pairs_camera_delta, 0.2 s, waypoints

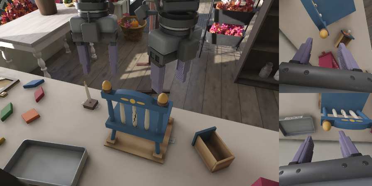R -98 -63 450, 1 86 52, 100 2 -5, 60. L 69 -28 409, 1 73 68, 83 -38 40, 60. Base. Camera 587, -1 -73 -68

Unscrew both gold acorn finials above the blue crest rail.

R: position x=+0 y=-2 z=+2 rotation rx=+7.7 ry=-0.1 rz=+0.1 | L: position x=+0 y=+0 z=+0 | base forward=+0 left=+0 turn_left=+0.0
